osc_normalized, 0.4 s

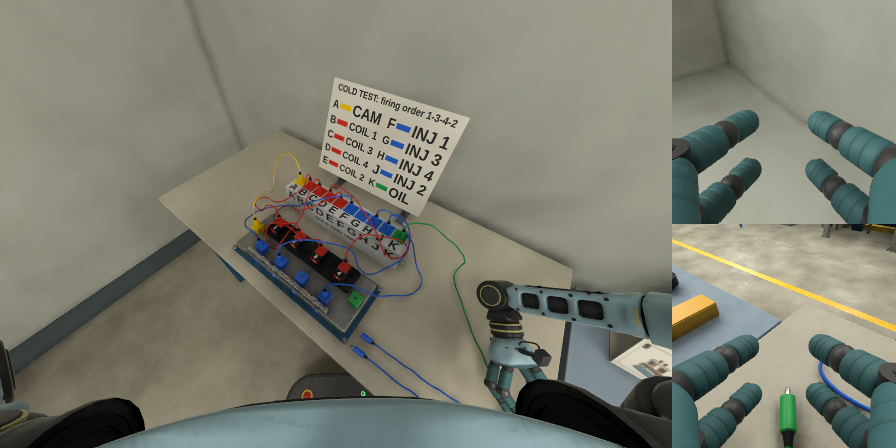R 96 -382 882, -93 1 -36, 1 100 0, 31, tips 19 -23 131, 19 23 131, -19 23 131, -19 -23 131. L 498 409 1521, 65 -14 75, 61 -49 -62, 30, tips 19 23 131, 19 -24 131, -19 -24 131, -19 23 131. Base. Head -2 52. Camera 127 -3 1470, 61 -2 -79, -4 -100 0

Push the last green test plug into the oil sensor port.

[0.040, 0.020, -0.130, 0.001, 0.029, 0.000, 0.61, 0.000, 0.032, 0.000, 0.000, -0.018, -0.004, 0.000, -0.031, 0.000, 0.000, 0.037, -0.002, 0.000, 0.000, 0.000, 0.000, 0.000, 0.000, 0.45, 0.000, 0.000, 0.000, 0.000, 0.000, 0.000, 0.000, 0.000, 0.000, 0.000, 0.000, 0.000, 0.000, 0.000, 0.000, 0.000, 0.000]
